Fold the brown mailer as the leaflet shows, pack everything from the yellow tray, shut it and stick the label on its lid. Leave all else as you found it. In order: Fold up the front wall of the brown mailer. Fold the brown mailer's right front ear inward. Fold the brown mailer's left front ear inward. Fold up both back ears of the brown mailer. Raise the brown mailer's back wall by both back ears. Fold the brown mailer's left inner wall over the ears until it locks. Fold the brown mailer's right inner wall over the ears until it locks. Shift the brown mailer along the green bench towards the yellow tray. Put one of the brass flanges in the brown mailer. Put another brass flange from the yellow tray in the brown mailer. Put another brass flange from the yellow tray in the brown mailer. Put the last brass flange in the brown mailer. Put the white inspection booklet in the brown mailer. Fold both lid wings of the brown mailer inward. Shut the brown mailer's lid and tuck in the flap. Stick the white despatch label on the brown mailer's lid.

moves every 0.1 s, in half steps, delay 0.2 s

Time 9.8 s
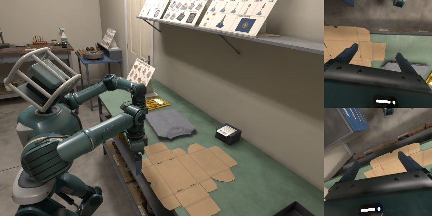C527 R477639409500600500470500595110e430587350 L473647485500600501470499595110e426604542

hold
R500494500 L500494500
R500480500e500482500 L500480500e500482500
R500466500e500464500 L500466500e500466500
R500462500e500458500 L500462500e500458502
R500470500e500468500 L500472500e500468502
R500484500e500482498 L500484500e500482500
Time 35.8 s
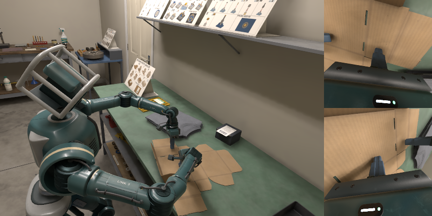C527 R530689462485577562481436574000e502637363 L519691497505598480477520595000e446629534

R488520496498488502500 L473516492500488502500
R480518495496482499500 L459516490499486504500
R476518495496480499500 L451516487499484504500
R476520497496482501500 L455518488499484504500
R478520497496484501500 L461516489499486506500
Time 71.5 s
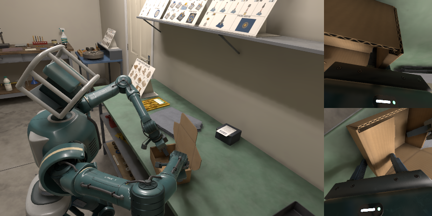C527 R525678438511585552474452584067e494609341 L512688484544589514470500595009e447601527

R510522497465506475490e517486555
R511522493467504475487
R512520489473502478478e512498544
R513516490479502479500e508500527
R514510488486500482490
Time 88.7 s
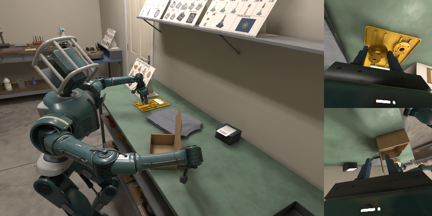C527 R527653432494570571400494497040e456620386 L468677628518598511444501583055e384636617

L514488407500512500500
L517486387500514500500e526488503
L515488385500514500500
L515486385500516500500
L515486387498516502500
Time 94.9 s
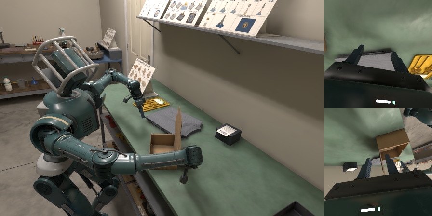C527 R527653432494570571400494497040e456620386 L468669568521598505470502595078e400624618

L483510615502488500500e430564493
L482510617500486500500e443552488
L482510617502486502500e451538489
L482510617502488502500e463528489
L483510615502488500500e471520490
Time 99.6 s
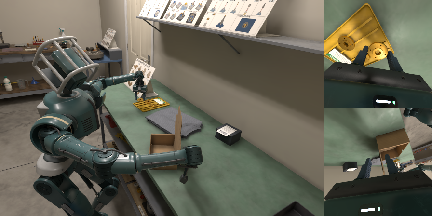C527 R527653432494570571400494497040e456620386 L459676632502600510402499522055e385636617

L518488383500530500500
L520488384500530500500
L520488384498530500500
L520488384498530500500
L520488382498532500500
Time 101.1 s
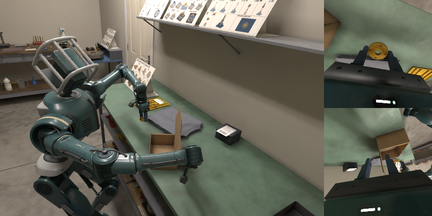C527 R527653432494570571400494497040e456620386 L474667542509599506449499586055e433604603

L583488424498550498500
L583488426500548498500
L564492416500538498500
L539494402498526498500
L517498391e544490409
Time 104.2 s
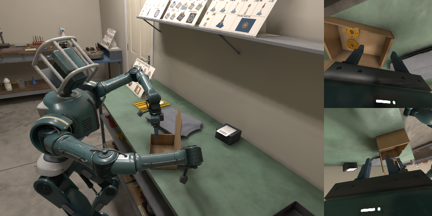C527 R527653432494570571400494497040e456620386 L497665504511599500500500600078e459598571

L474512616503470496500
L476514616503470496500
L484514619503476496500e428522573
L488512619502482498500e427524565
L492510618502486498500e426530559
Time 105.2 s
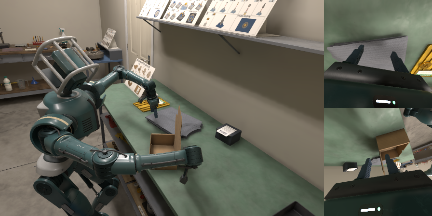C527 R527653432494570571400494497040e456620386 L490670571515599506464500593078e418613613

L492510620502486498500
L492512618502486498500
L492512618502484498500
L492512622503484496500
L492510620503486496500
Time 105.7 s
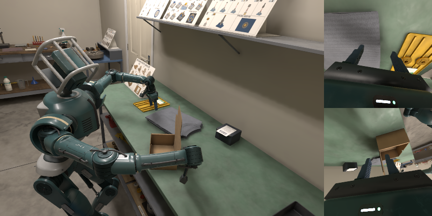C527 R527653432494570571400494497040e456620386 L487673604516598509451500587078e405622617

L492510618502486498500
L494510606502486498500
L496508590502488498500
L499504554502492498500
hold
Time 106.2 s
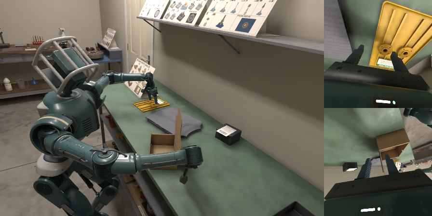C527 R527653432494570571400494497040e456620386 L485676632516598512441500580078e402624617

L502498498
hold
L500502500500496500497
L502510502496474501500
L504520503491448505497
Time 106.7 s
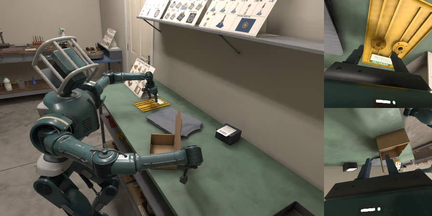C527 R527653432494570571400494497040e456620386 L485676639516598513438500578078e402624617

L506526503489436507500
L506526503489436507500
L504526503491436505500
L504526503491440505500
L502528500494464503500
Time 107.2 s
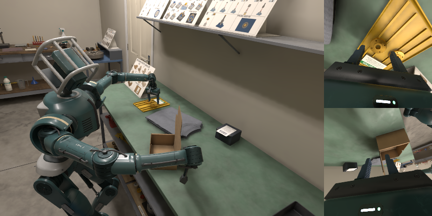C527 R527653432494570571400494497040e456620386 L486681640507599512410501544072e409622616

L502526500498488502497
L500518500
L500510500500500498460
L500504502500500498460
L500502502500500500460
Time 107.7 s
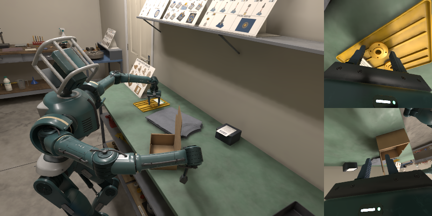C527 R527653432494570571400494497040e456620386 L486688640501600509401499517069e414622615

L502502500500500500490
L500500500500500500490
L500490500500500500490
L500474498
L501450496
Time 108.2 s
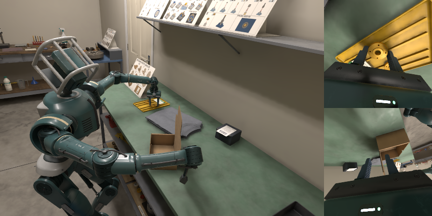C527 R527653432494570571400494497040e456620386 L486688640501600509401500516055e414622615

L499436496
L498456498
hold
hold
L500500500
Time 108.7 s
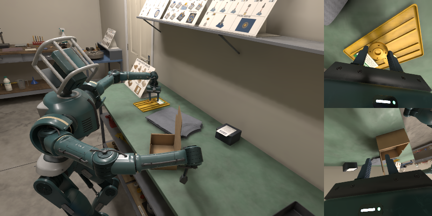C527 R527653432494570571400494497040e456620386 L486677640502600509401500516055e413621615

L501498492500504500500
L505494450500514500500
L507488404500524500500
L508486382502530500500e488494500
L508486378500532500500e500492500
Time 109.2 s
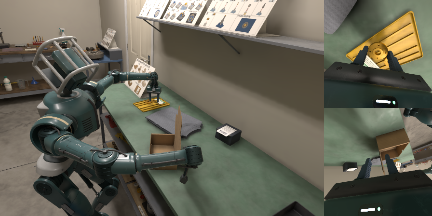C527 R527653432494570571400494497040e456620386 L487677632502600509403500523055e412621615

L508486378498532500500e508492497
L508488378498532502500e523488493
L509488376500532500500e532484490
L508486378500532500500e538482487
L506486378500532500500e545474482
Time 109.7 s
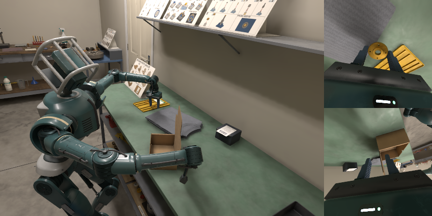C527 R527653432494570571400494497040e456620386 L489673600505600508414500550055e413619615

L508488380500530500500
L508488380498530500500
L508488378498532500500
L508486380500532500500
L508486378500532500500e567470452
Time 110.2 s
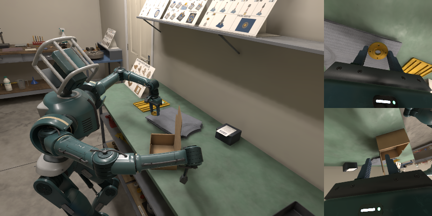C527 R527653432494570571400494497040e456620386 L491670567507599507432500573055e425613610

L510488382500532500500e566470446
L512486381498534500500e567472436
L527486391498542500500
L544486399500550498500
L557488407500554498500
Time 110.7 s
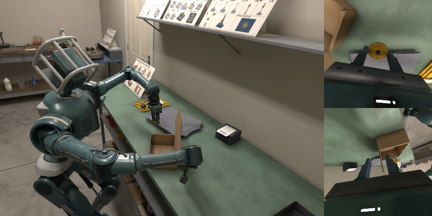C527 R527653432494570571400494497040e456620386 L495666532509600504462500593055e447604592

L563490409500552498500
L555494402500538498500
L542502397500520498500e545498405
L529518405500508498500
L523538420
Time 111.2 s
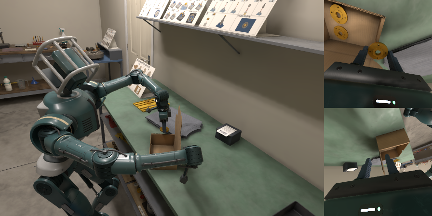C527 R527653432494570571400494497040e456620386 L508665508510599501499499600055e460604573

L519570452
L515598480498498500500
L509604495
L506590501500500500510
L504554503500500498509
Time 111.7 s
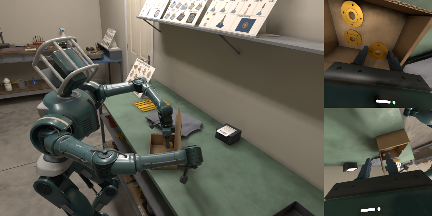C527 R527653432494570571400494497040e456620386 L513682493510599500501500600055e468612556

hold
hold
hold
hold
L496454501
L492406503500500500514e490448513
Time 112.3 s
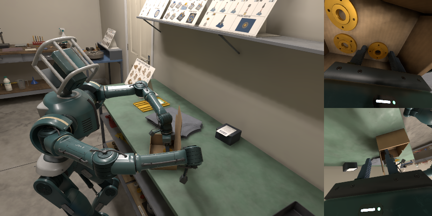C527 R527653432494570571400495497040e456620386 L514691493511599500501500600064e469618555

L489388509e485438518
L487402522e482448526
L485430552500500502500e477466551
L479458580e470480575
L471480595500494500500e460488589
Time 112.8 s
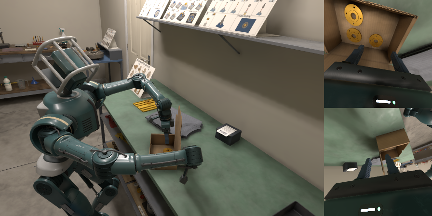C527 R527653432494570571400494497040e456620386 L511668497512599500501500600078e466607559

L459492597500486500500e454492589
L438502589500470502500
L421506576500458502500
L417510574502452502500
L423512576502452502500
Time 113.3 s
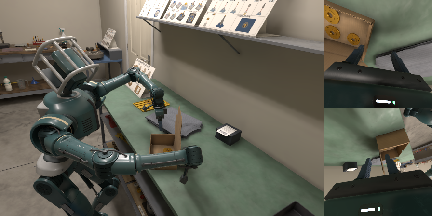C527 R527653432494570571400494497040e456620386 L499665521511599501485501599078e455603582

L444512589500458502500
L466512604500466502500
L481510610500470502500e423524560
L487510613500472502500e422524552
L489510616500474502500
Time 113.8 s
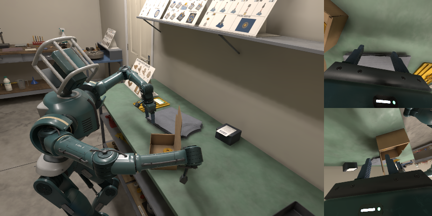C527 R527653432494570571400494497040e456620386 L484668545509599505450501586078e437608602

L488510617502474500500
L488510617502474500500
L488508617502472500500
L489508616500474500500
L491510616500474500500
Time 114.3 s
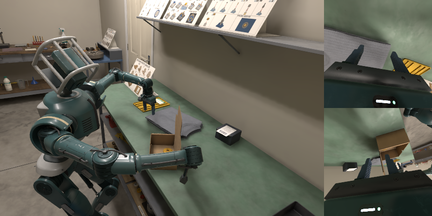C527 R527653432494570571400494497040e456620386 L481670577507600506430501571078e416616614

L489510616502474502500
L489508616502474502500
L489508616500472500500
L489510616500472500500
L489510616502474500500
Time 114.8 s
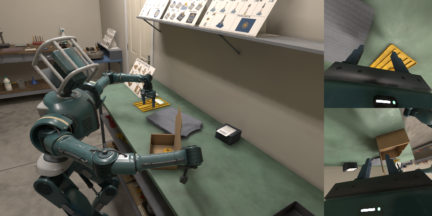C527 R527653432494570571400494497040e456620386 L477672608505600508414500551078e402624617

L491508616502474500500
L491508614502474500500
L491510612502474498500
L490508604502476498500
L492506588500480500500
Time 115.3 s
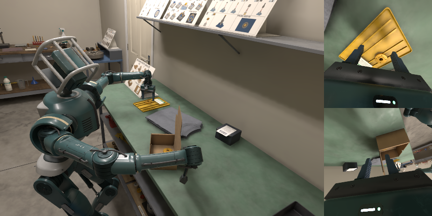C527 R527653432494570571400494497040e456620386 L474675642502600508403500526078e400625618

L497502552500488500500
hold
hold
L502500498
hold
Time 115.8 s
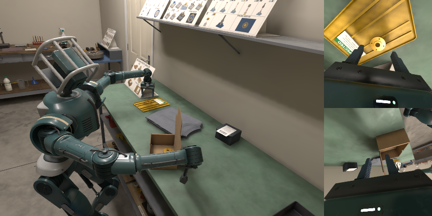C527 R527653432494570571400494497040e456620386 L472676655501600508401500516078e404623617

hold
L501534504500500500492
L503564506
L503558506
L502538502
L500520500
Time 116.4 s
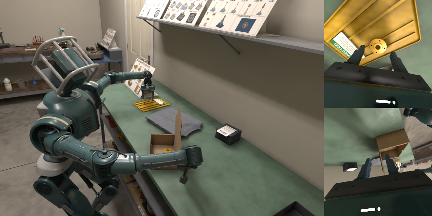C527 R527653432494570571400494497040e456620386 L473683655501600509401500516070e405624617

L500510500
hold
hold
L500502502500500500460
L500502502500500500460
L500502500502500500460
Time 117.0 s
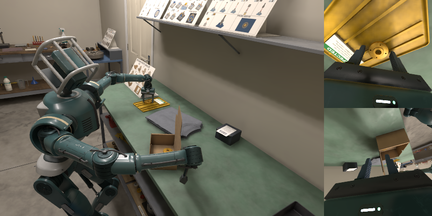C527 R527653432494570571400494497040e456620386 L473689656501600509401500517070e406624617

L500502500500500500460
L500502500500500498460
L500502500500500500490
L500500500500500500490
L500490500500500500490
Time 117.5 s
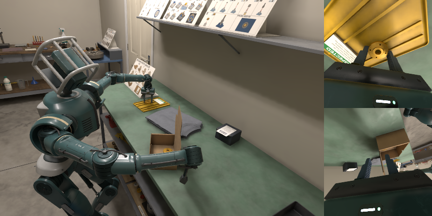C527 R527653432494570571400494497040e456620386 L473689656501600509401500517054e406625617

L500474498
L501450496
L501436496
L498456498
L500484500
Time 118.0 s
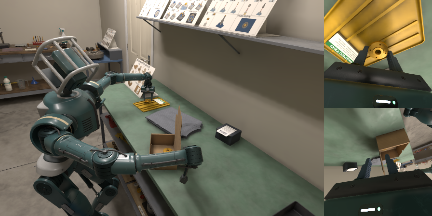C527 R527653432494570571400494497040e456620386 L473683655501600509401500517054e405624617

hold
hold
L504494452500512500500
L509490404500522500500
L511488384500526500500
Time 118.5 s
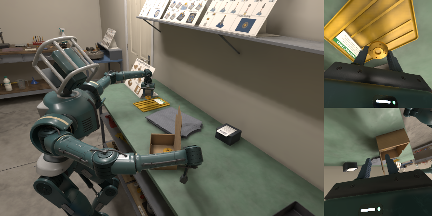C527 R527653432494570571400494497040e456620386 L473677655501600509401500516054e405624617

L512490383498526500500
L511490386498526500500
L511488386498526500500
L512488383500526500500
L512490383500526500500
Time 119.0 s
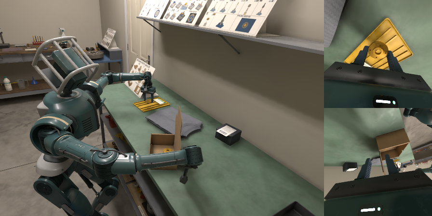C527 R527653432494570571400494497040e456620386 L476675627504600509408500538054e399625618

L511490384498526500500
L511490386498526500500
Re500500502 L511490384500526500500e545480492
L511490384500526500500e552478489
L511488386500526500500e561478484
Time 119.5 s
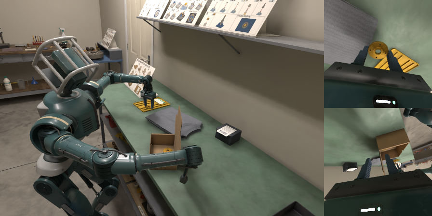C527 R527653432494570571400494497040e456620386 L479672596506600508420500560054e405623617

L509490386500526502500e567478479
L511488386498526500500e570474473
L511488386498526500500e573470465
L511488386500526500500
L511488386500526500500
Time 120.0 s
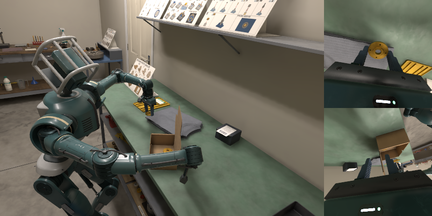C527 R527653432494570571400494497040e456620386 L482669565508599507436500577054e422617612

L515490387498528500500
L521490392498532500500
L535488402500542498500
L546486411500550498500e562482432
L550488414498552498500e556484429
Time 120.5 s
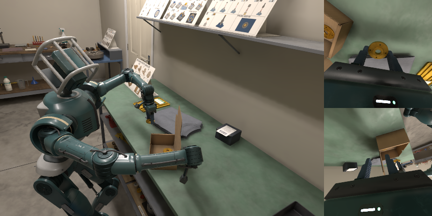C527 R527653432494570571400494497040e456620386 L486667534509600504459500591054e443611597

L544492413500544498500
L525496404500530498500
L508504396500514500500
L500522407498504500500
L499546429
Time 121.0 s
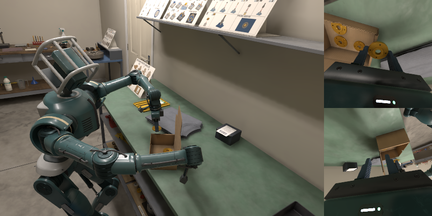C527 R527653432494570571400494497040e456620386 L497665507511599501500499600054e461607573

L503574462
L504596484
L504598497e510542489
L504586501500500500510
L502548500
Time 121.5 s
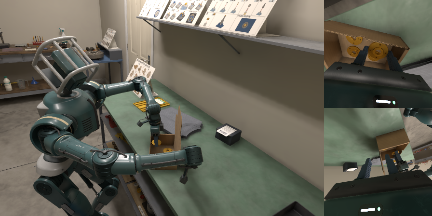C527 R527653432494570571400494497040e456620386 L497683494510599500501500600054e467617563

L500516500
L500504502
hold
hold
L496456501
L492408503
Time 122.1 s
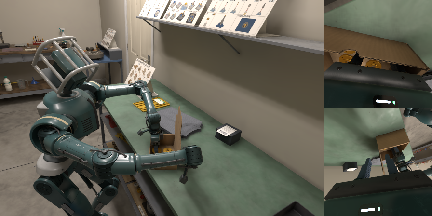C527 R527653432494570571400495497040e456620386 L498691493511599500501500600064e467619562

L491390505
L493406509500500500460
L497434520500500500460
L500462532500500500460
L503482541500500500460
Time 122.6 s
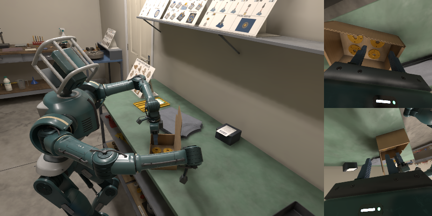C527 R527653432494570571400494497040e456620386 L496671495511599500501500600059e465610565

L504492545502500500460
L504496547
L504496547500500500500
L504496545e479496536
L506496545500498500500
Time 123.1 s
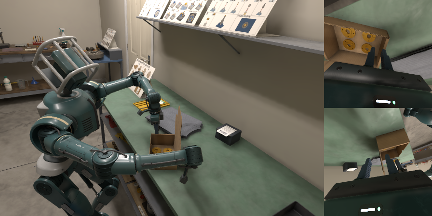C527 R527653432494570571400494497040e456620386 L497665507511599500501500600009e460608576

L508498545499488496500
L510500546495474491500
L512502548490458487500
L516506549486446484500
L515508550486440482500
